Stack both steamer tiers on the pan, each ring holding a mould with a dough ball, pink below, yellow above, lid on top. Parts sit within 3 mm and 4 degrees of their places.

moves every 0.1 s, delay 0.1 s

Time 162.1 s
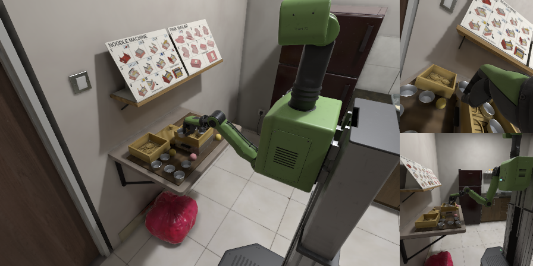C535 R481666491464592516435463566000t515541624i516553625m507545563r490543555e571670436

R503509545494512494500
R503515534494510495500
R502518519495506496500
R501514508497503497500
R501506503
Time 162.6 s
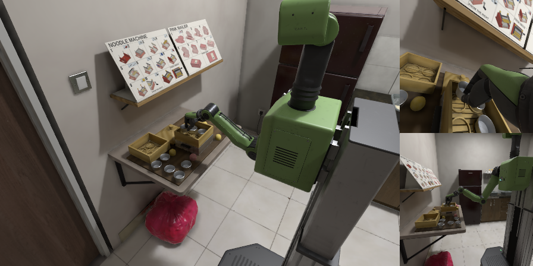C535 R483673508475596511444477580000t515541624i516553625m507545563r490543555e567665452

R501501501
hold
hold
hold
R500507500
R501514501
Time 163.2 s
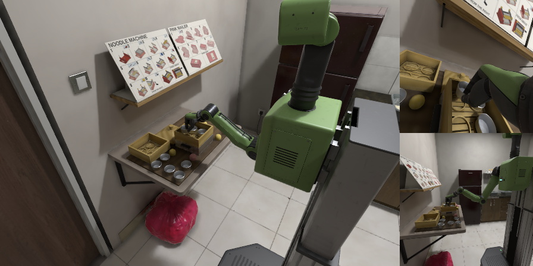C535 R483674508476596510445477580000t515541624i516553625m507545563r490543555e567664452

R501519500500499500500
R501519500
R500515500
R500511500
R500509499
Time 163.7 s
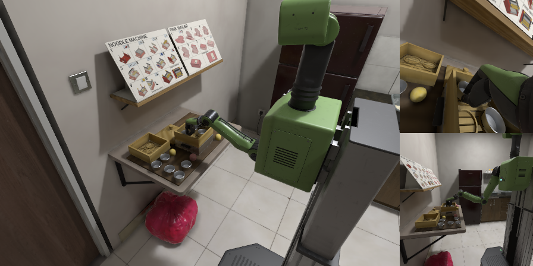C535 R483683509476597510444478580000t515541624i516553625m507545563r490543555e570666450

R500507499
R500503499500500500500
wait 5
R500500499
hold
hold
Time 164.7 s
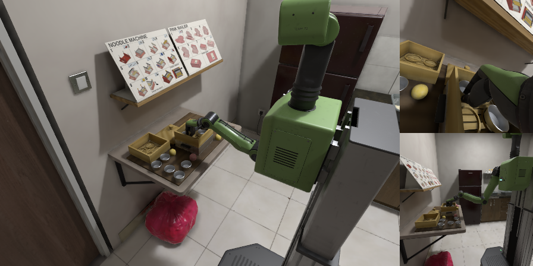C535 R483685508476597510443478579000t515541624i517553625m507545563r490543555e570666449

hold
Rt502511496i502489496
R499499499t500499500i500499500
R499498499t500498500i500501500
R500498500t500498500i500502500
Rt500498500i499504500
R500497500t500497500i499504500
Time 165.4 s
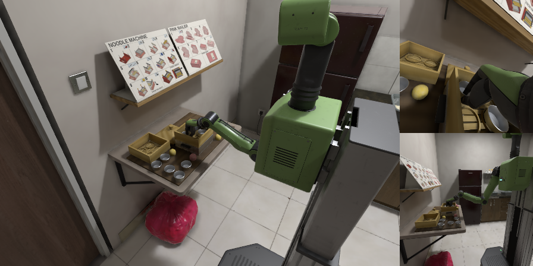C535 R483685508476597510443478579000t515537624i516555625m507545563r490543555e570666449

R500492500m500500501r500500501
R500486500i500503500m500501503r500498505
R500478500501500501500t501498500m500499506r500499505
R499471497502500501500i500502500m500499504r500499505
R497469485501497501500m500499506r500499505
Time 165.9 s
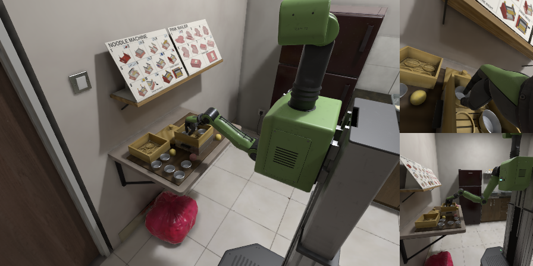C535 R483677508475596511444476579003t515534624i516560625m507545567r490542560e569666451

R495473472500494499500m500499505r500499505
R493494461496492496500m500499504r500499504
R491515455492490493500m500500502
R490527454491489491500m500500502
R490529455490489491500
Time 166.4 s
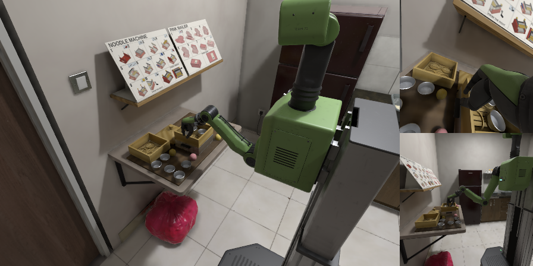C535 R480674490481598501432486572003t515534624i516560625m507543573r490540566e563667443

R490530457490489491500
R491530460491489491500
R493527471493492493500
R496522482495495495500
R498512492
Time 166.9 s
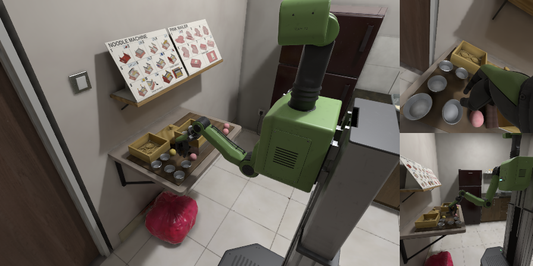C535 R477689470497599485420507560003t515534624i516560625m507543574r490540566e556668429

hold
R500500499
hold
hold
hold
R500508500t500498500i500502500
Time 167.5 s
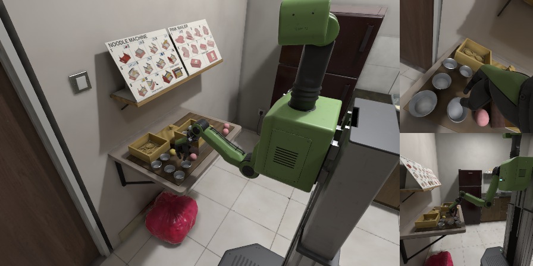C535 R476691468498599483419509559003t515534624i516560625m507543574r490540566e556668428

R500517500
R500520500
R500516500
R500509500i499500500
hold
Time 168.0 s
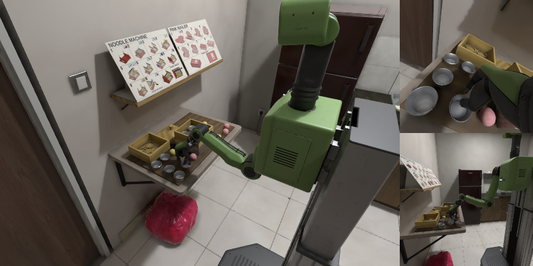C535 R476698468499599483420509559006t515532624i516562625m507543574r490540566e558669427

hold
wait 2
Rt500503500i501496500
hold
Rt500503500i501495500
Rt500503500i500495500
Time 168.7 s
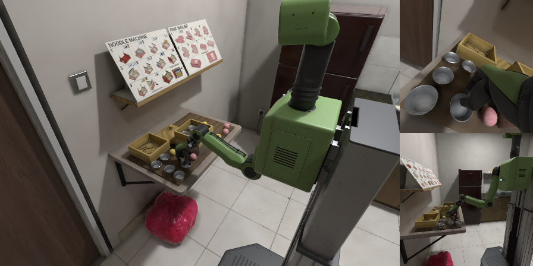C535 R476699468499599483420509559002t515534624i516559625m507543574r490540566e558669427

Rt500503500
Rt499503500i500495500
Rt500503501i501495500
Rt500503501
Rt500504499i501495498
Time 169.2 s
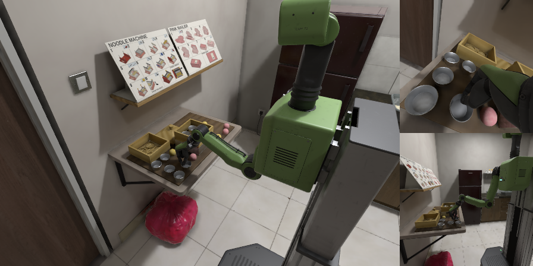C535 R476699468498599483420509559000t515537625i516553626m507543574r490540566e558669427

Rt501512495i502487495m500500497r500500498
Rt502521490i503480490r500500497
Rt503524489i504481490m500500497
Rt503528489i504479490m500500497r500500497
Rt504525490i504477489m500500497r500500497
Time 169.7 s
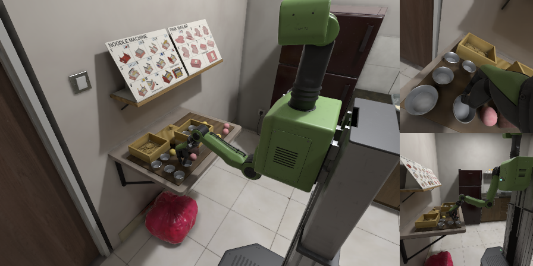C535 R476699468499599483420509559000t514539624i517551625m507543571r490540563e558669427

R500500500i505476489m500500497
Ri505475488m500500497r500501497
hold
R500495500t505524490m500500497r500501497
R500486500500500501500
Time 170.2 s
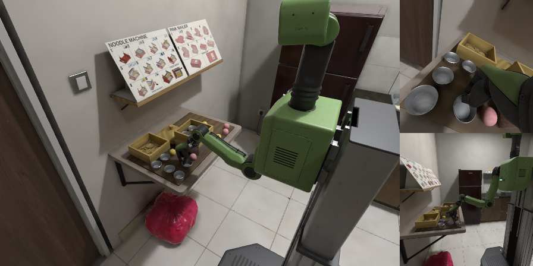C535 R476699468499599483420509559000t514540624i517551626m507544567r490541559e558669427

R500473501501500503500m500500497r500501498
R502460501502501505500
R504454506503503506500
R507453515504506506500t506524490m500501499r500501499
R511459526504509504500
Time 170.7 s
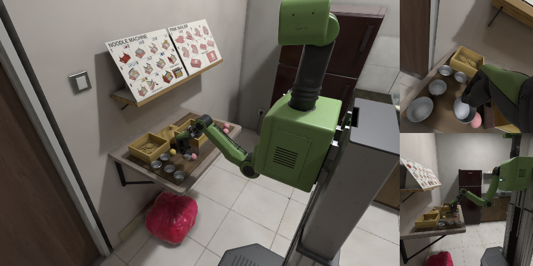C535 R477680470490599488421500562000t514540624i517551625m507544563r490542556e557668428

R514467535502513502500
R516474540501516501500
R518480543501517500500
R518485544501517500500
R517489543500517500500
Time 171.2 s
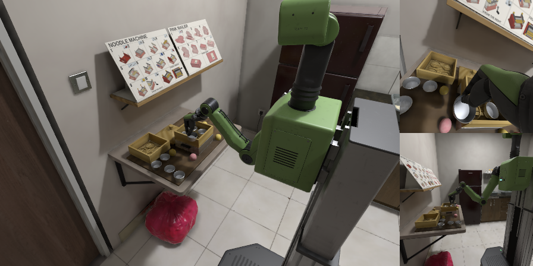C535 R485665491485599495441495581000t514539624i517551625m507545563r490543556e558665445

R516499540499517499500
R514514535497515497500t507525490i505477489
R510524525496511496500
R505524513497506497500
R502517505498502498500
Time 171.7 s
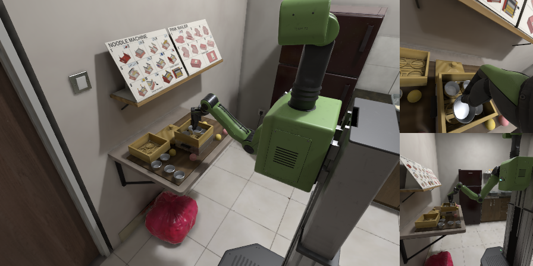C535 R492670508487599494464501593000t514540625i517551626m507545563r490543556e563660458

R501508501
R501501500500500499500
hold
hold
R500500500
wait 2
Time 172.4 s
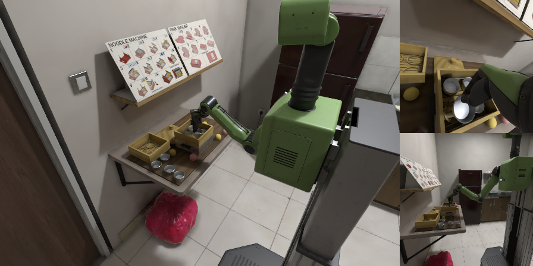C535 R492674509489599493465503593000t514540625i517551626m507545563r490543556e564660458

R498507500498501500500
R496514500497503500500
R495518500497502500500
R497518500497501500500
R499516500498501500500
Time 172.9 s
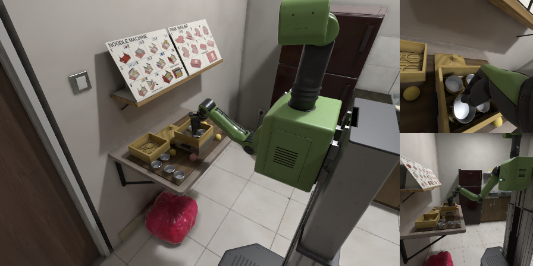C535 R491680509489599489467507594000t514540625i517551626m507545563r490543556e563661457

R499512500t508525489
R499508500
R499505501
R499503501
hold
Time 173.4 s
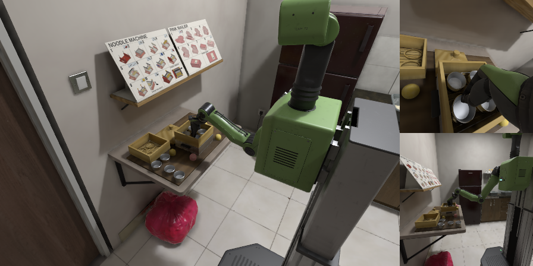C535 R490685509489599488468508594000t515540625i517551626m507545563r490543556e564662456

hold
Rt507519493i503484494m500501500
hold
Rt507521491i504481492
Rt507524490i504479491
Rt506517493i502486495
Rt505513495i502490496
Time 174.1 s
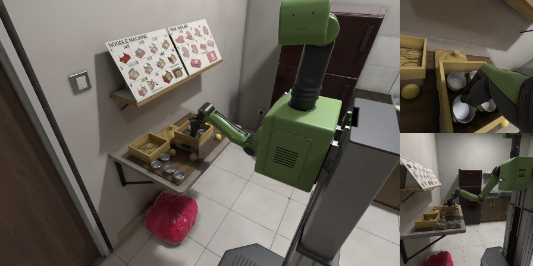C535 R490685509489599488467508594000t515539625i517551625m507545563r490543556e564662456

hold
R501500500i502489496
Ri502488496
hold
hold
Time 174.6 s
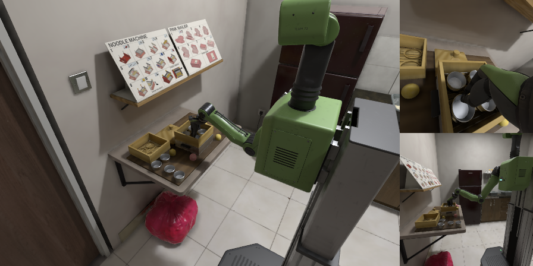C535 R491685509489599488468508594000t516540624i517552626m507545563r490543556e564662456

R501500500
hold
R501500500
hold
hold
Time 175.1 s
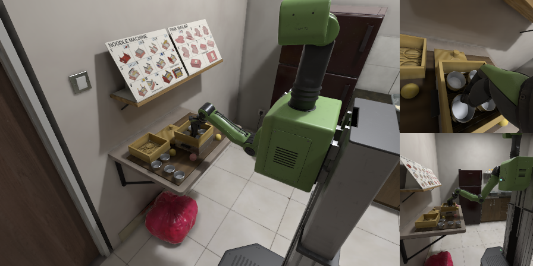C535 R491685509489599488468508594000t516539624i517552626m507545563r490543556e564662456

R500499500t503510497i501491497
Rt501503499i500497499
R500498500t500499500i500501500
Rt500498500i500502501
R500498500t501498500i500504501
R500497500500500500500t501497499i500505500
R500492500t500495499i499508499m500499505r500498504
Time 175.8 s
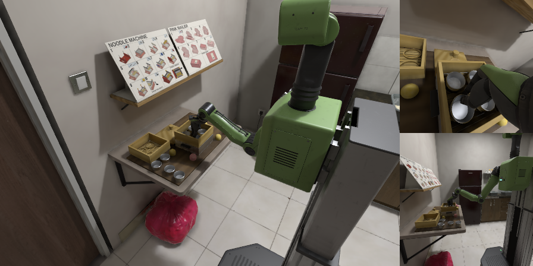C535 R491684510489599488468508594000t516536625i517554626m507545563r490543556e564662456

R500486500t499498500m500498507r500499505
R500478500501500501500i499504500m500497505r500499505
R503472501503501502500i499501500m500499504r500499506
R514471508504507503500m500499503
R526474515504513504500r500499504
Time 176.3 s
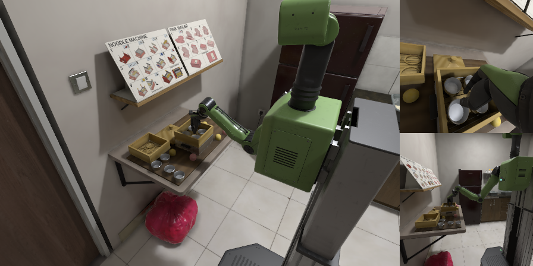C535 R491675510487599490468505595004t515533625i516561626m507543569r490541562e563660458

R533484519503517504500m500500502
R536493522503518504500m499501502
R536498523503518503500
R537499523503518503500m500501502
R538499523504518503500
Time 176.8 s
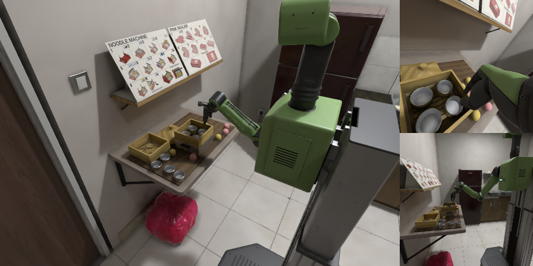C535 R508667521479598502498497600004t515533625i516561625m506543573r490540566e577658467

R538500523504518503500
R538500523505518503500
R539502524505518503500
R539511524504518502500
R536523523501517502500
